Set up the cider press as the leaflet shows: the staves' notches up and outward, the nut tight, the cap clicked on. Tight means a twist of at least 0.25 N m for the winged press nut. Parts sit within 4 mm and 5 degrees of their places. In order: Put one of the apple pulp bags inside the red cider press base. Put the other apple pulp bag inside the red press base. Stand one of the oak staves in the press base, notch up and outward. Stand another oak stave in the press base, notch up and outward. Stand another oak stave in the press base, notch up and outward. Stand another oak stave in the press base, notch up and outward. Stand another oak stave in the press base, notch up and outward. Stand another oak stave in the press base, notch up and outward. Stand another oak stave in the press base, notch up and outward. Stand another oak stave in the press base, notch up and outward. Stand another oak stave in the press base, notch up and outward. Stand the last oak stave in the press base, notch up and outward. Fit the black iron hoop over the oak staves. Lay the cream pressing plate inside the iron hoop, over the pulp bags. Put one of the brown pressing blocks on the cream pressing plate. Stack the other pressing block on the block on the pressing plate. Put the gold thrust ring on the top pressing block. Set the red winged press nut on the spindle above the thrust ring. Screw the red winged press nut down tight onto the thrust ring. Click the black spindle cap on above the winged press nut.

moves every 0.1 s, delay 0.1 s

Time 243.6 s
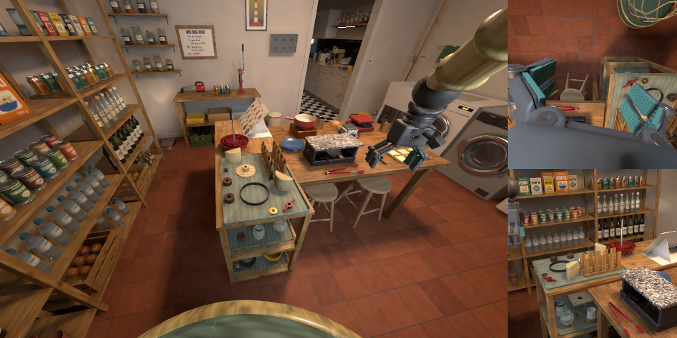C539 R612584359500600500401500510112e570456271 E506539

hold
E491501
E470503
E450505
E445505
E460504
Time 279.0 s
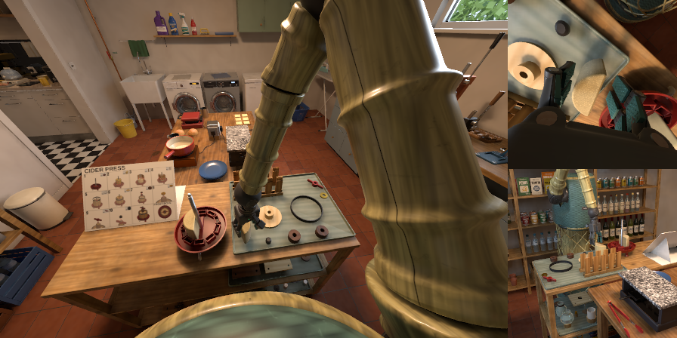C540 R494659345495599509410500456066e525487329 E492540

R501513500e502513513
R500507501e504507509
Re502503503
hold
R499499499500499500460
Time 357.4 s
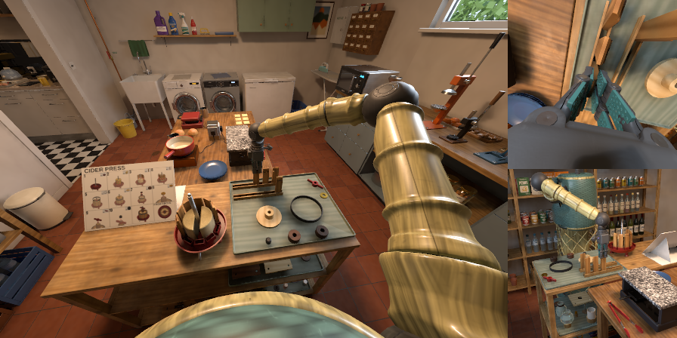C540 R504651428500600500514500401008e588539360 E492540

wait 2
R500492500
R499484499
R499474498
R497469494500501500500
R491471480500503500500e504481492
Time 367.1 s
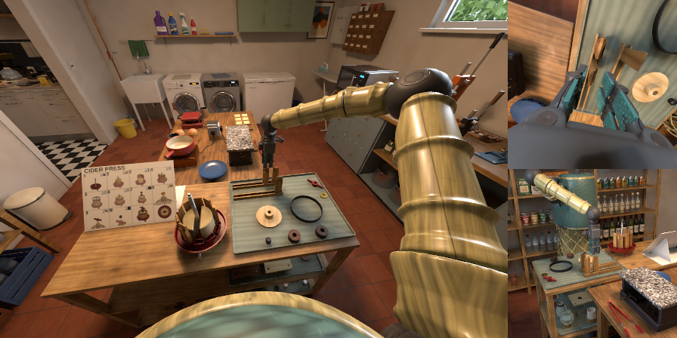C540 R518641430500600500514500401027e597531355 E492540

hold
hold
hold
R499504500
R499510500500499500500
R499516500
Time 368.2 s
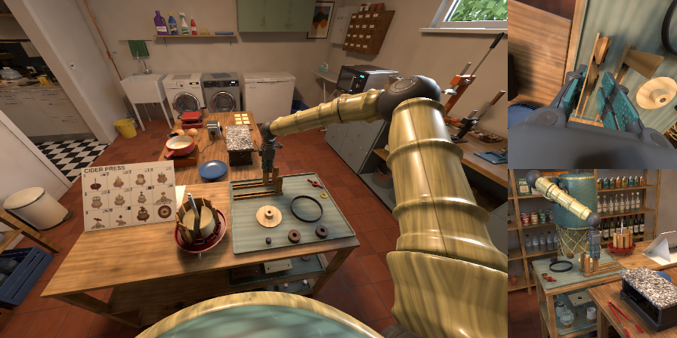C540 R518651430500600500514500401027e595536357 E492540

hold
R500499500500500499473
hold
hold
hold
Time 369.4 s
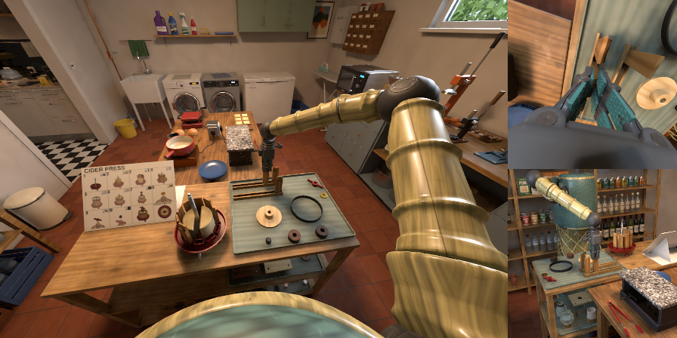C540 R518648429501600500514500401008e595534356 E492540

R497470495e506487493
R490477483e505487493
R481488470
R473492457
R467491448
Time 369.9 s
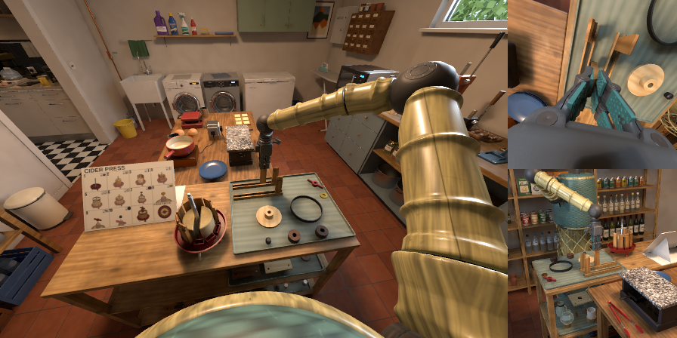C540 R511638417501600501514500401008e595525352 E492540

R465491444499499500500e491480494
R465492443e489483495
R466493444e485481495
R465493444e481480495
R465492444e478480495
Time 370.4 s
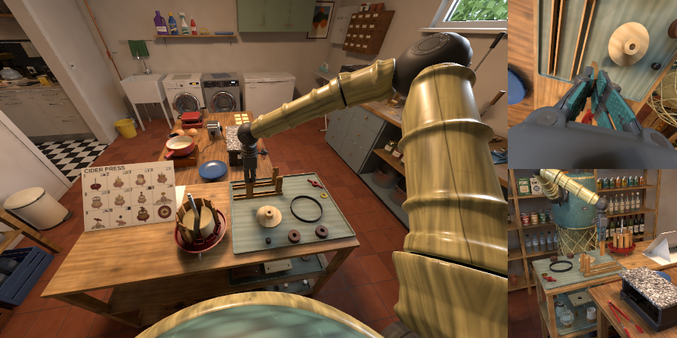C540 R492634386501600501515500401008e587513349 E492540

R465492443e475481495
R465492443e472481495
R465493444e469482495
R465492444e467482494
R465492443e464483493
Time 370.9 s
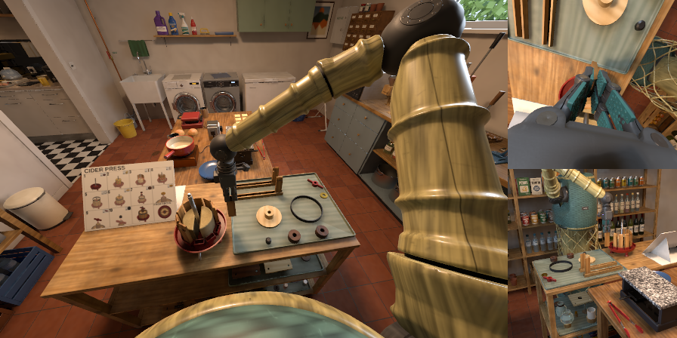C540 R473629356501600501515500401008e570502346 E492540

R465492444e462483492
R465493446499499501500e461485491
R466493454e462489492
R467494468e466494495
R467498490e471504502
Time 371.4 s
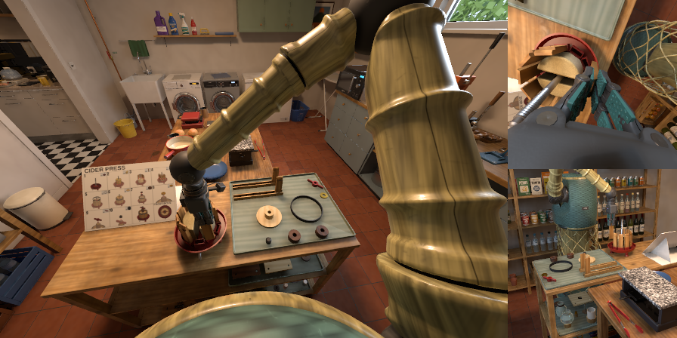C540 R455626330501600501516500401008e549494341 E492540

R469502509499500500500e477511507
R480508512e484513508
R492513506
R498511502
R499504500
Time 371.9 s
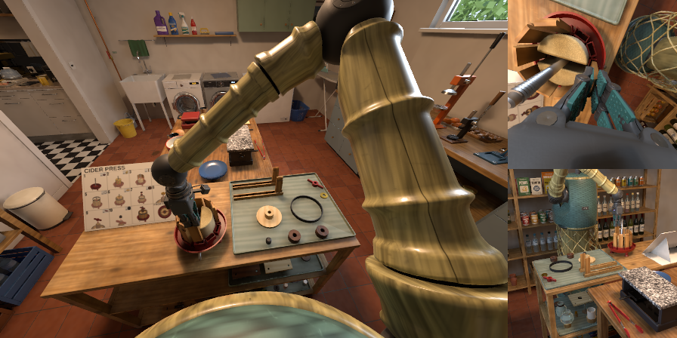C540 R446630333501600500516499401008e540499344 E492540

R500502500
R500502500
hold
R500501500
hold
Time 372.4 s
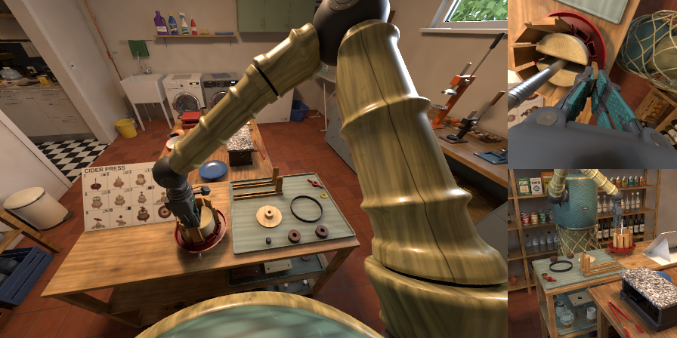C540 R446631333501600500516500401008e540499344 E492540

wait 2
R500500500
R500502500
R500504501
R500505501
R500505500
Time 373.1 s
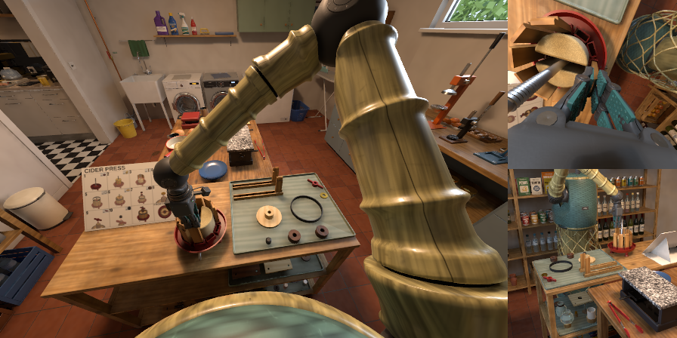C540 R446632334501600500516500401008e539500344 E492540

R500505500
R500505500
R500505500
R500506500
R500506500
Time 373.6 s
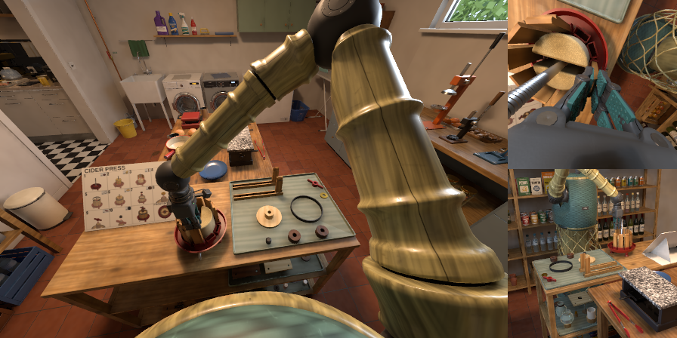C540 R446635334501600500516500401008e538501345 E492540

R500505500
R500505500
R500505500e499504503
R500505500
R500505500
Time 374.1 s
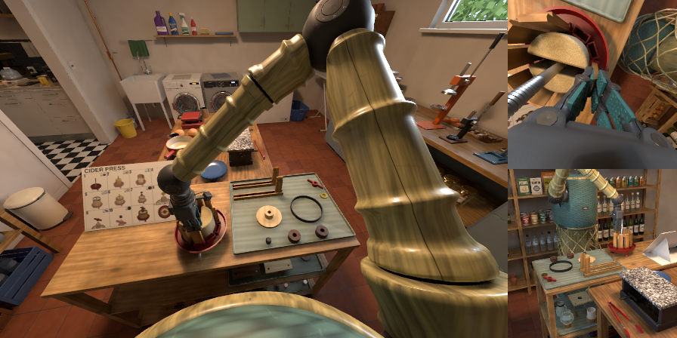C540 R446638334501600500516499401008e536503346 E492540

R500504499
R500503499500500500514
R500501500500500500511
R500501500
hold
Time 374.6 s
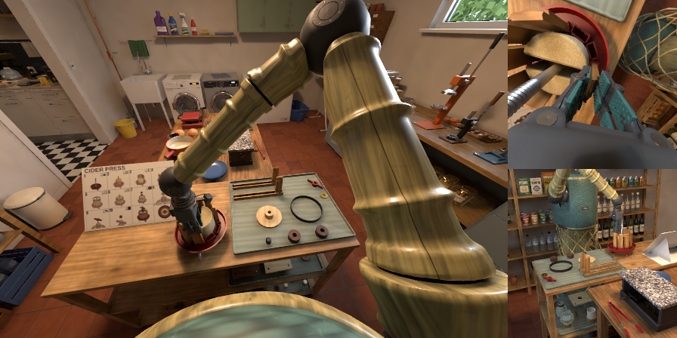C540 R446640334501600500516500401019e536503346 E492540

hold
hold
R500493500
R500486500
R502478500
R506474503e519490495
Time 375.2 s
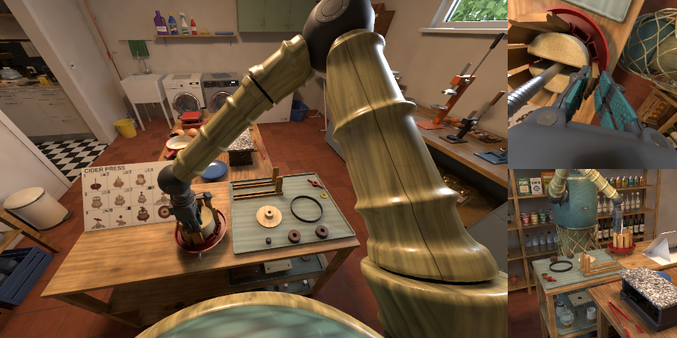C540 R446636334501600500516500401019e539500344 E492540

R518483510e528495499
R531495519e535500503
R541501531e544504505
R546503540500500500508e550508505
R548503543e552510504
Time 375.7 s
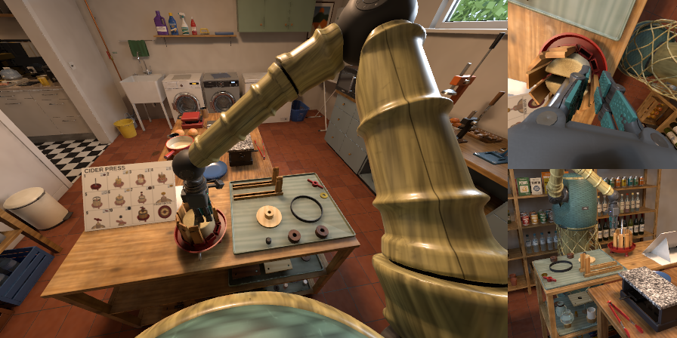C540 R461630344500600500516499401020e560501346 E492540

R548503543e550511502
R548503544501501499500e548511500
R548503544e546512498
R547503544e543513497
R548504544e541514496
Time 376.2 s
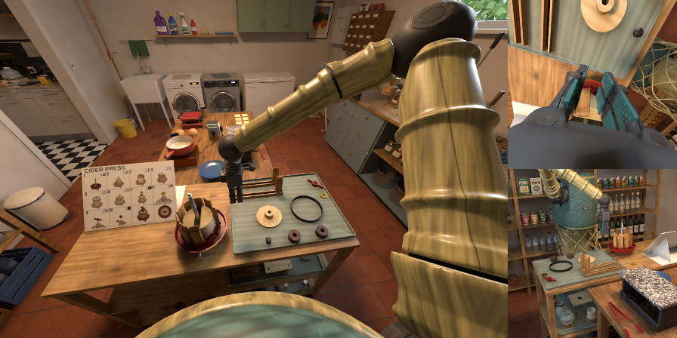C540 R488632368500600500515500401027e587508346 E492540

R548503544e539514495
R548503544e537514495
R547503544e533514495
R548503544e529515495
R547503543e527515495
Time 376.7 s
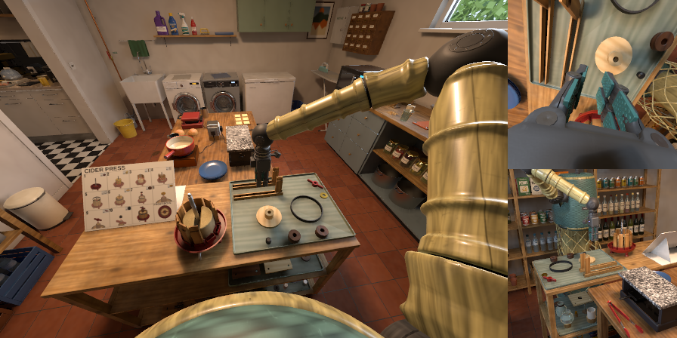C540 R514634392500600499515499401027e607517343 E492540

R545503542501501500500e523515496
R538503536e517513497
R528504527e511511499
R516509515
R505514506
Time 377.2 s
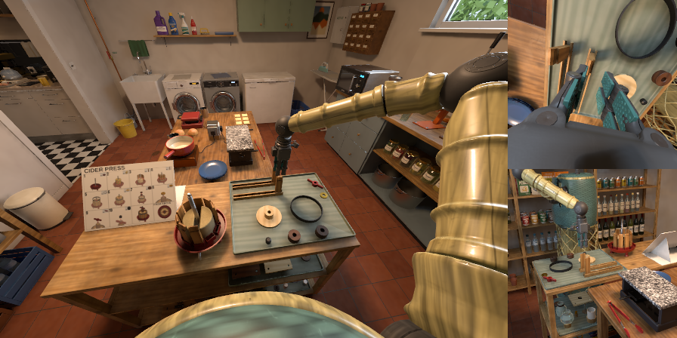C540 R535636411499600500514500401027e616524342 E492540

R500510501
R498504500
R499501499
R499501499
R499501500
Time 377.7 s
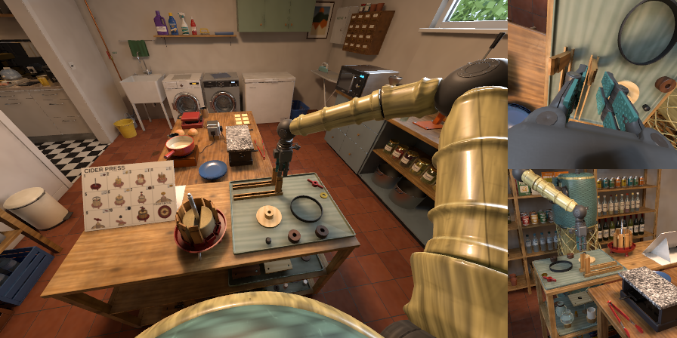C540 R535640412500600500514500401027e615525343 E492540

R499501500
hold
hold
R500505500
R499512500
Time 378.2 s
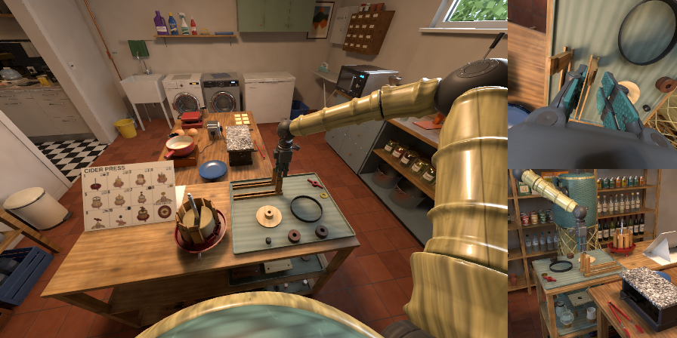C540 R535641412500600500514500401027e615525343 E492540

R499517500
R499519500e497510507
R500516500e498510506
R500512500500500500500e498507504
R500506500
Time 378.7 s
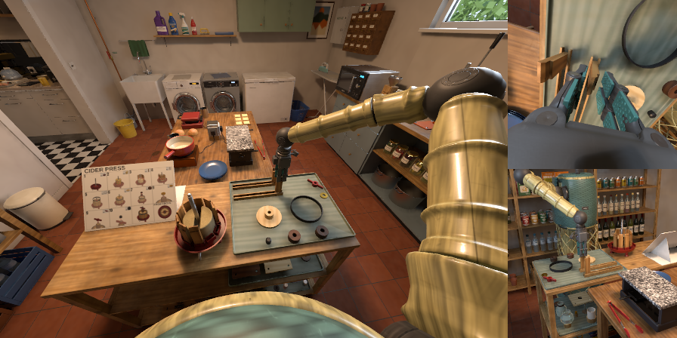C540 R535650412500600500514500401027e613530346 E492540

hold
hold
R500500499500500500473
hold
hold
